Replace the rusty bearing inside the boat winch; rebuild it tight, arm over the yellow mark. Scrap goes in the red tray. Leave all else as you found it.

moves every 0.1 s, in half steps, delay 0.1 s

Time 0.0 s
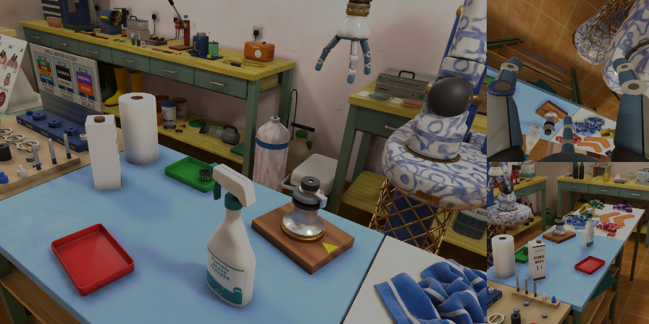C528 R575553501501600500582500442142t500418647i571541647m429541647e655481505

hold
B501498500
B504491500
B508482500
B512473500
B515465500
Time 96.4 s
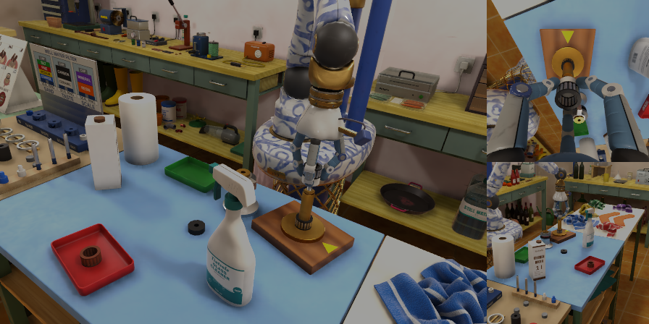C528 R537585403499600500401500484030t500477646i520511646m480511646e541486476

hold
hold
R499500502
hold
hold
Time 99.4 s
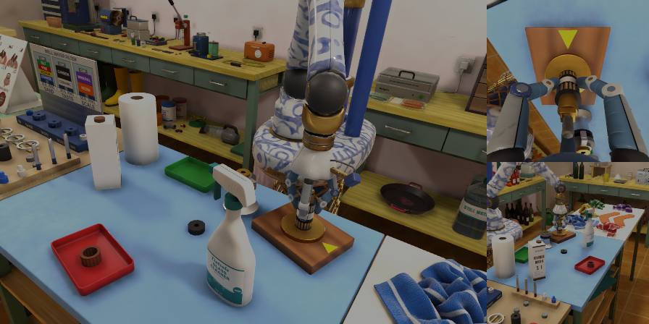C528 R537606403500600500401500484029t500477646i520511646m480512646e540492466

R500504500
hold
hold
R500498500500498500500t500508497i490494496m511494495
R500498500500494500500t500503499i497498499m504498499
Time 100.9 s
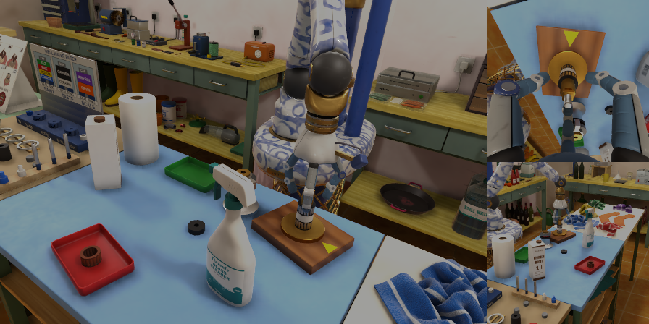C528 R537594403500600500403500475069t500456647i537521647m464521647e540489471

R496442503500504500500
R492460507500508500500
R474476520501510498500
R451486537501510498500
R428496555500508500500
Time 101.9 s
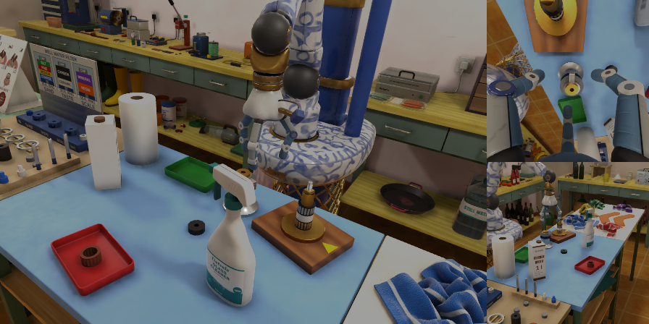C528 R508586426501600499401501484081t500451647i542524647m458524647e537482490

R464530529
R484522514
R494514503
hold
R500502500
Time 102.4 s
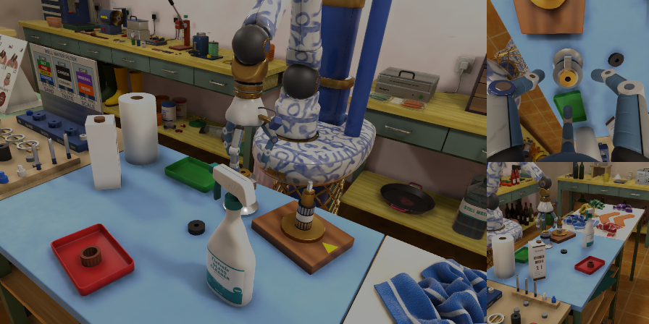C528 R503591430500600500401500484081t500451647i542524647m458524647e535483489

hold
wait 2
R500510500
R500524500
R500542500
R500556500
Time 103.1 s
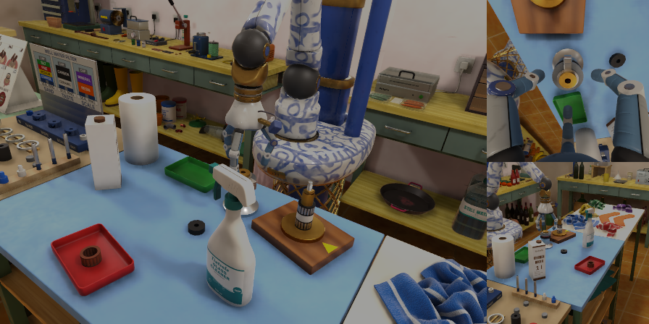C528 R503595430500600500401500484081t500451647i542524647m458524647e534484486

R500564500
R500564500
R500558500
R499550502
R500536500
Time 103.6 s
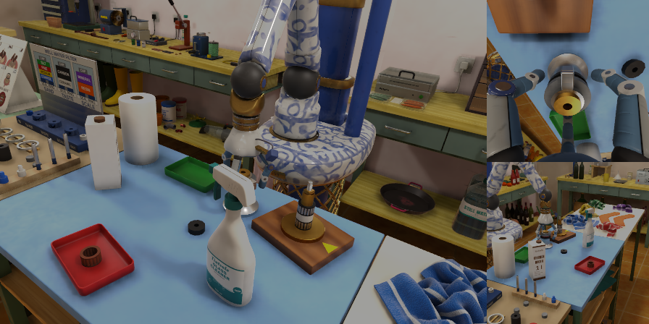C528 R503611430500600500401500484082t500451647i542524647m458524647e529488476

R500524500
R502512501
hold
hold
hold
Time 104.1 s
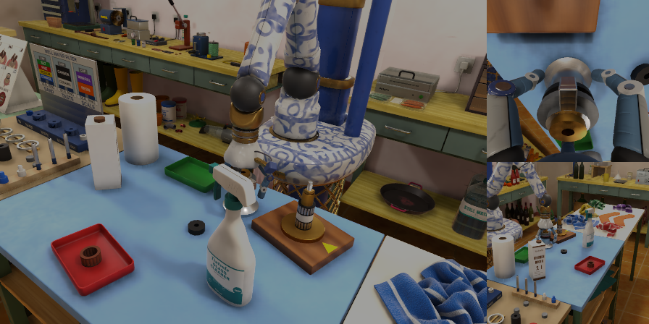C528 R503616430500600500401500484082t500451647i542524647m458524647e528489474

Rt500505500i496498500m504498500
hold
Rt500505500i496498500m504498500
Rt500505500i496497500m504498500
Rt500505500i496497500m505497500
Rt500505500i495497500
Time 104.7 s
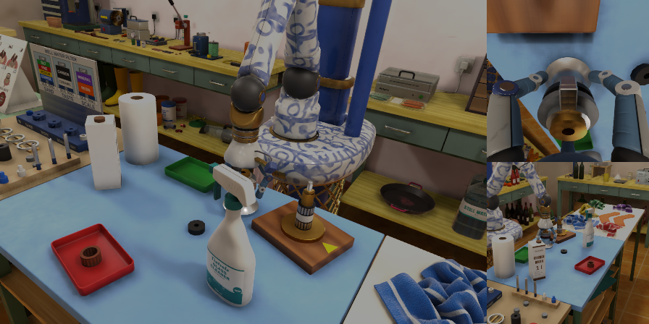C528 R503616430500600500401500484070t500458647i538522647m462522647e528489474

Rt500505500i495497500m505497500
Rt500505500i495497500m505497500
Rt500505500i495497500m505497500
Rt500505500i495497500m505497500
Rt500505500i495497500m505497500
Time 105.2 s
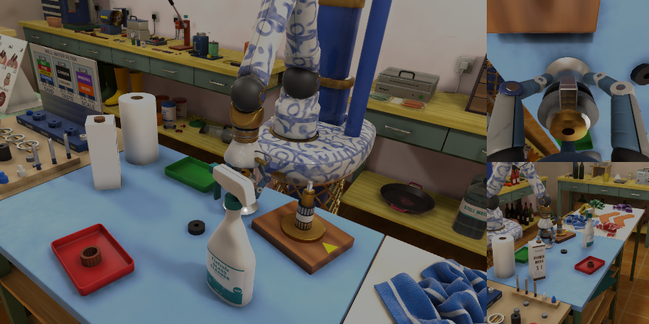C528 R503616430500600500401500484054t500466647i531517647m469518647e528489474

Rt500502500i495497500m505497500
Rt500500499i499500500m505497500
Rt500506498i493496497m507496497
Rt500515495i482490492m516491492
Rt500523492i473484487m525485487
R500496500t500523491i472484486m527485486
R498490499i472483486
R498482499
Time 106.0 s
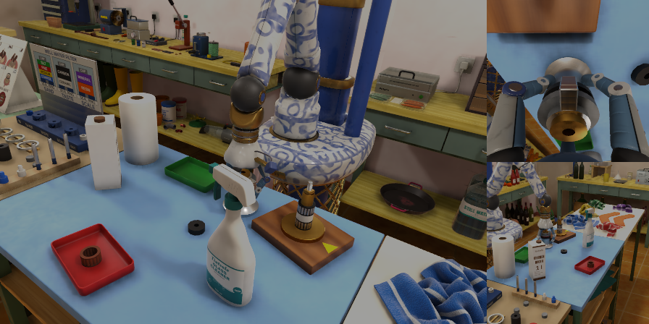C528 R503616430500600500401500484046t500469646i528516646m474515646e528489474

R500474500
R502462501
R503444499
R508426493
R514414487
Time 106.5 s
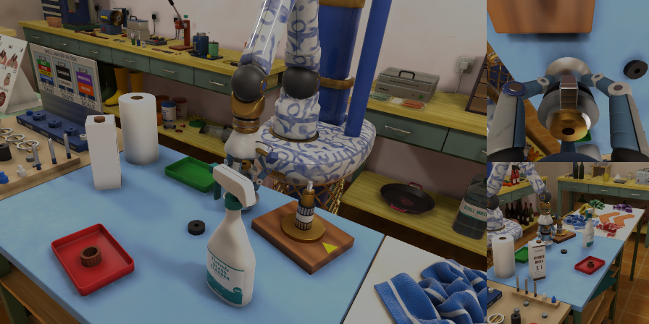C528 R504606430500600500401500484046t500469646i528516646m474515646e532485481

R524410481
R535410473500498500500
R546416465
R556426457
R565438450500498500500
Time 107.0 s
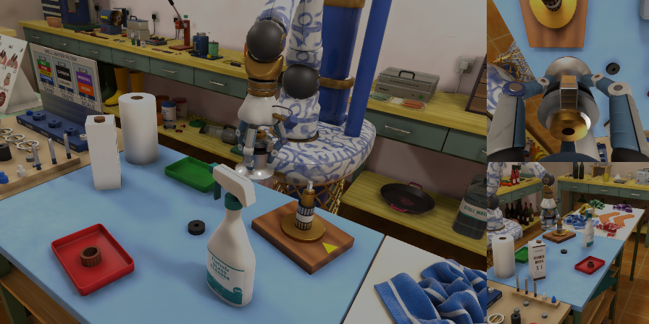C528 R511586424500600500401500483046t500469646i528516646m474515646e538482489

R569448446
R569460446i473482486
R566468447498498499500
R560480455
R548494464
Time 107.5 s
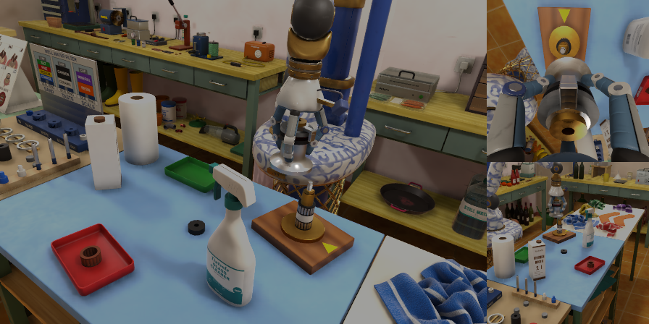C528 R530573408499600500402499482046t500469646i528516646m474515646e541484483

R533512477
R519524485
R511534492
R504544497
R499550502
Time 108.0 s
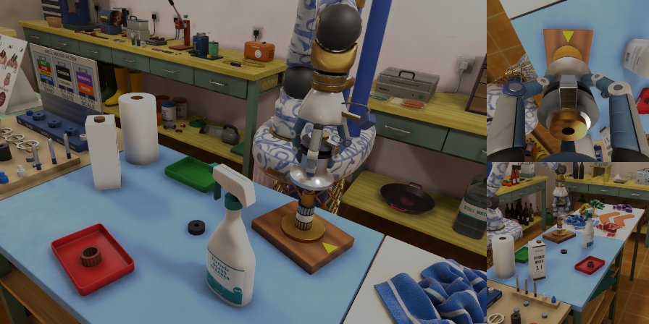C528 R537578403499600500402499482046t500469646i528516646m474515646e542485478

R499548502
R499540502
R500524500
R499510502
R499500502
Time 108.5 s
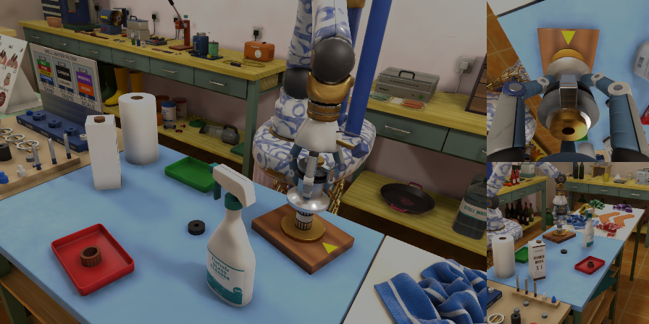C528 R537591403500600500402500481046t500469646i528516647m474515646e541488473

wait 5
Ri473481485
hold
hold
hold
hold
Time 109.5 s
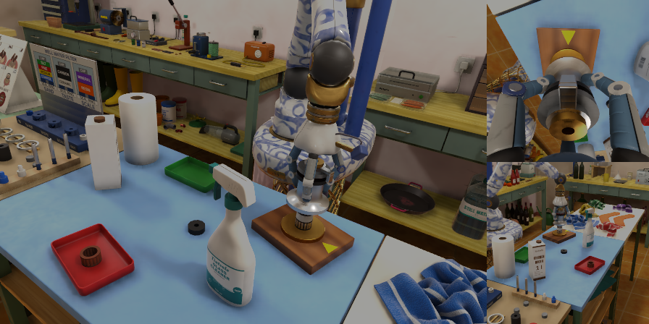C528 R537592403500600500402499481046t500469646i529515646m475515646e541488473

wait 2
R501498503501502498500
R501500503
R499504502500502500500
R499506502
R499506502500502500500
R499506502
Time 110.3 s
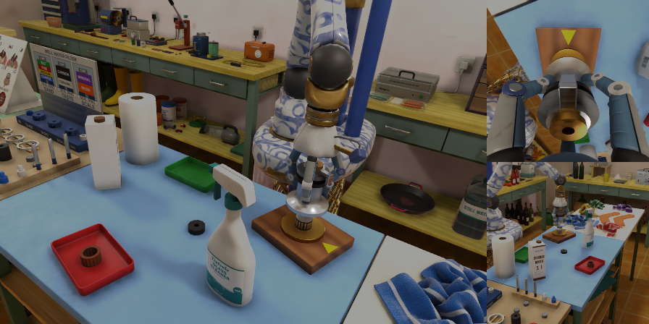C528 R537594403500600500401500483046t500469646i529515646m475515646e541488472

R501506503
R502506501
R500506500
R500504500
R499502502i473482486m525486488
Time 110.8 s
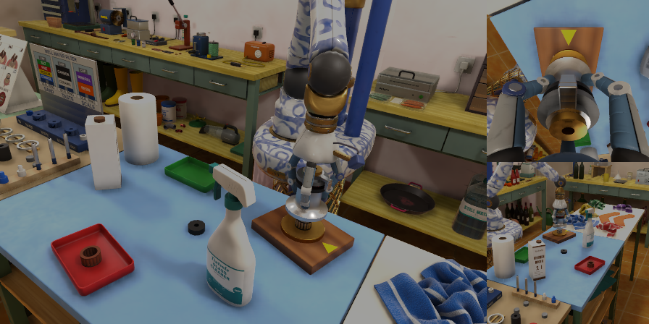C528 R537597403500600500401500484046t500469646i529515646m475515646e541489471

R499500502
hold
R500496500
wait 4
Rt501522491i472482485
hold
hold
hold
R499496502498502499500
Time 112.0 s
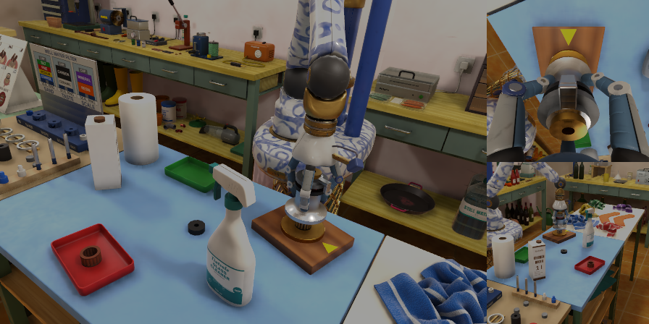C528 R537598403500600500401500484046t500469646i529515647m475515646e541489470

R499500502
R499502502
R500504500
R500504500
R500506500
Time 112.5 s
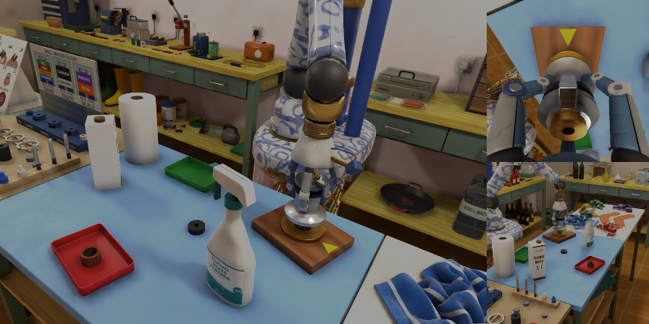C528 R537600403500600500401500484046t500469646i529515647m475515646e540490470

R499506502t501523491m524485488
R499504502
R499504502
R502504501
R500504500
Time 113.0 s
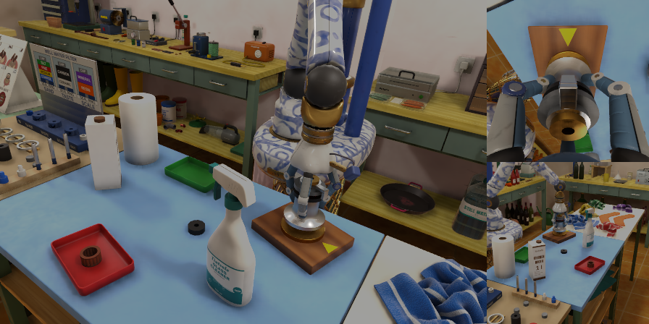C528 R536602403500600500401500484046t500469646i528515647m474515646e540490468

R500502500
R500502500
hold
hold
hold
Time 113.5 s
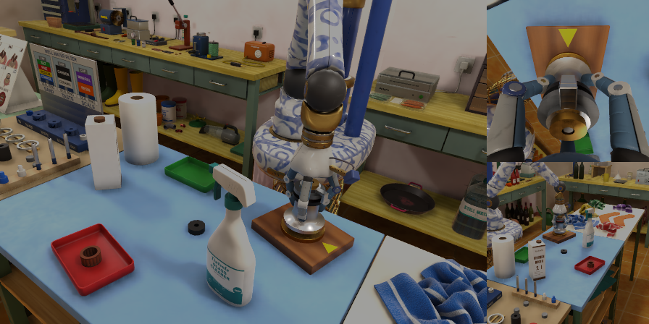C528 R537604403500600500401500484046t500469646i528515647m474515646e540491467

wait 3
R499498502
R499500502
R500502500500498500500
R500502500t501523491i471482485m524486488
R500504500
R499504502
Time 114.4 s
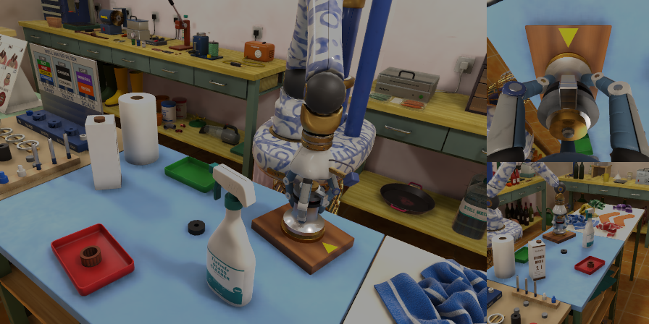C528 R537606403500600500401500483046t500469646i528516647m474515646e540491466

R499502502
R500500500
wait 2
R500502500t501517494i478486490m518490492
Rt500506498i492495498m506496498
R501500503t500499500i501500500m499500500
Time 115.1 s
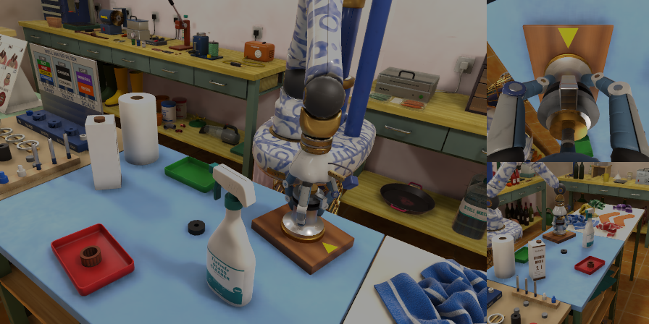C528 R537607403500600500401500483046t500469646i528516647m474515646e540492466

Rt500499500i501500500m499500500
Rt500498500i501501500m499501500
Rt500498500i501501500m498501500
R500500500t500494500i504502500m494504500
Rt500489500i509505499m490506500
Rt500489500i510506499m489507500
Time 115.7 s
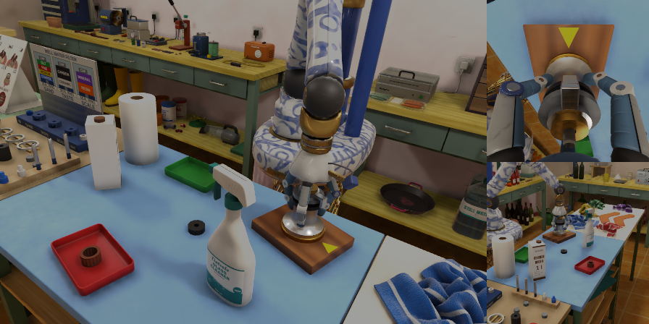C528 R537607403500600500401500483057t500463646i533519647m469518647e540492466

Rt500492500i507504500
Ri503502500
hold
R500498500
R500488500m499500500
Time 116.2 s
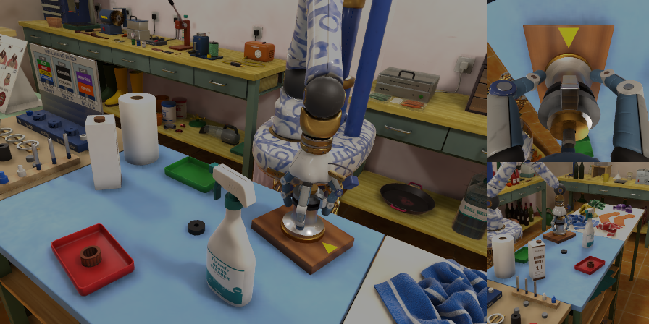C528 R537607403500600500401500483077t500454646i541523647m460523647e540492466

R500472500
R500446500
R500426500
R500414500
R497416501
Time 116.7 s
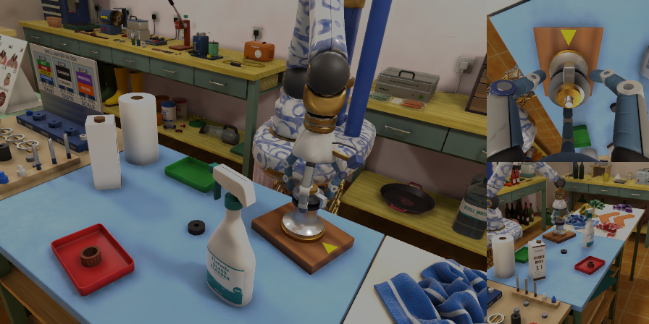C528 R537592403500600499401500483077t500454646i541523647m460523647e541487474

R491434500502492501500
R482456500502480501500
R464476499500456500500
R445490501500434500500
R428504503499416502500
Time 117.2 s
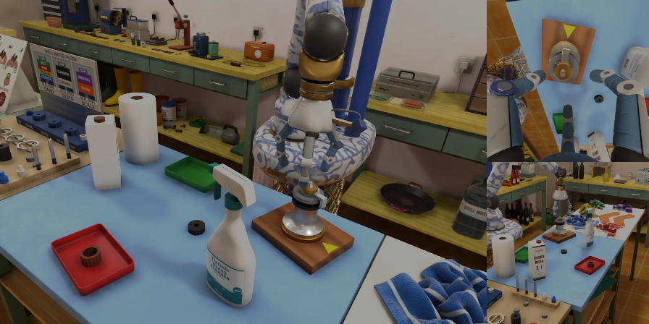C528 R529581404500600500411500454077t500454646i541523647m460523647e539486478

R418514502499404502500
R415520503499398502500
R416524501499398502500
R416526501499398502500
R414530500499398502500
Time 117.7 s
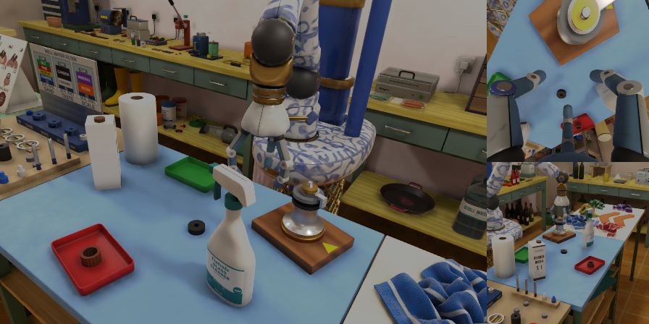C528 R507586404500600500483500402077t500454646i541523647m460523647e528489475

R415536503499398502500
R417540504499400502500
R418550502499402502500
R423560500499406502500
R440566502499426502500
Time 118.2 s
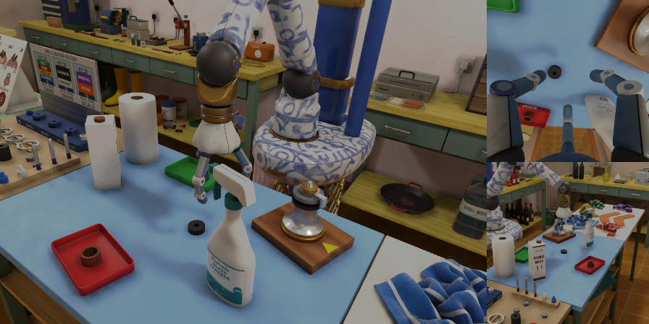C528 R484599405501600500568500426077t500454646i541523647m460523647e512497471

R461564502499450502500
R479550500499472502500
R491532500
R500516500499498502500
R500506500
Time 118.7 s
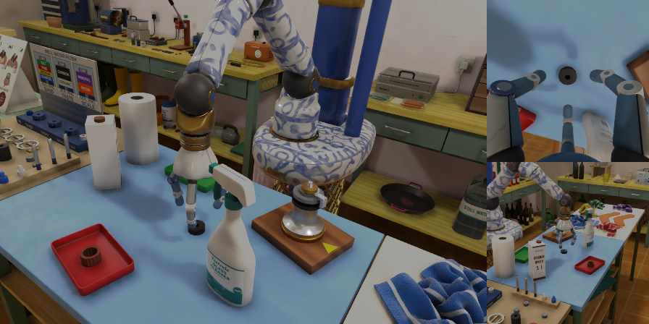C528 R479611405500600500584500445077t500454646i541523647m460523647e505503468

R500502500
hold
hold
hold
R500510500t500506500i495497500m505497500
R500522500t500511500i490494500m510494500
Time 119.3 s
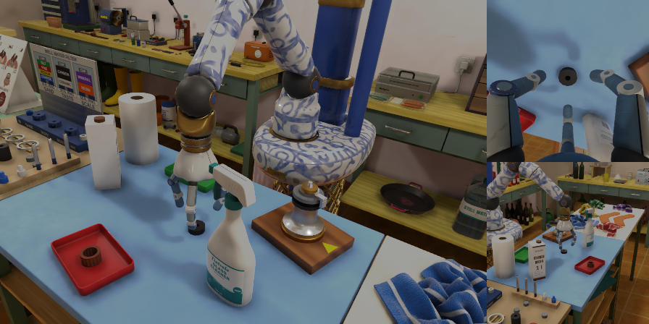C528 R479612405500600500584500445076t500454647i540523647m460523647e505503467

R500534500t500512500i490494500m510494500
R500540500t500503499i496498499m504498499
R500534500t500510497i487493496m513493496
R499524502t500502500i497499500m503499500
R499512502t500508499i491495498m509495498
